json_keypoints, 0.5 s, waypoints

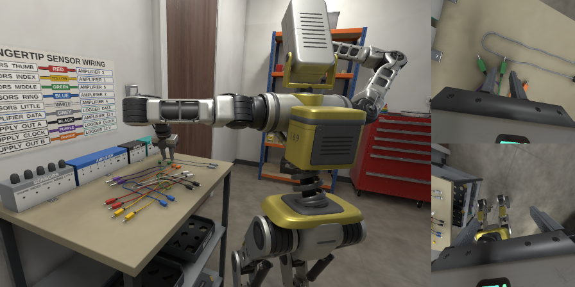R 290 -180 352, 0 0 -100, 0 -100 0, 110. L 404 443 40, 28 -12 -95, -39 -92 0, 28. Base. Camera -596 425 388, 94 -20 -27, -20 -98 4
{"right": {"points": [290.3, -180.3, 471.7, 290.3, -115.0, 351.9, 290.1, -245.0, 351.6]}, "left": {"points": [370.5, 458.0, 154.4, 395.0, 421.4, 40.2, 413.9, 465.3, 40.2]}, "base": [0.0, 0.0, 0.000]}

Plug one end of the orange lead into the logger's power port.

{"left": {"points": [365.0, 460.6, 173.4, 388.8, 422.6, 59.2, 408.9, 469.3, 59.1]}}
